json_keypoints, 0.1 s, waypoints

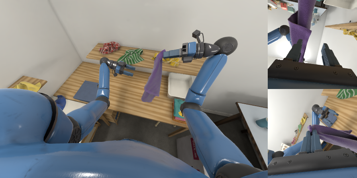R 538 -43 1434, 4 94 -34, 60 -30 -74, 5. L 596 151 1219, 0 -98 -21, 100 0 0, 56. Base. Camera 101 17 1716, 56 14 -82, 24 -97 0
{"right": {"points": [534.0, -155.3, 1475.8, 530.9, -39.1, 1443.5, 545.8, -46.4, 1425.3]}, "left": {"points": [595.7, 268.4, 1243.7, 633.7, 151.0, 1218.9, 558.1, 150.9, 1218.6]}, "base": [0.0, 0.0, 0.000]}

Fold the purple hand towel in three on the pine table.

{"right": {"points": [534.2, -154.7, 1476.6, 530.7, -38.6, 1444.0, 546.2, -46.2, 1425.2]}, "left": {"points": [595.4, 268.7, 1244.1, 633.4, 151.3, 1219.3, 557.9, 151.2, 1219.0]}, "base": [0.1, 0.0, 0.000]}
